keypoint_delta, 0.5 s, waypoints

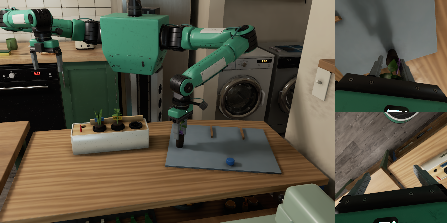R -514 373 1267, 0 100 0, 96 0 -27, 110. L 59 578 1058, 0 100 -1, -58 -1 -82, 40. Base. Camera 643, 1 41 91, 100 -2 0

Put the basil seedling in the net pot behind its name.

R500500500501500499501500500 L497475500505501503500500496 B500499500
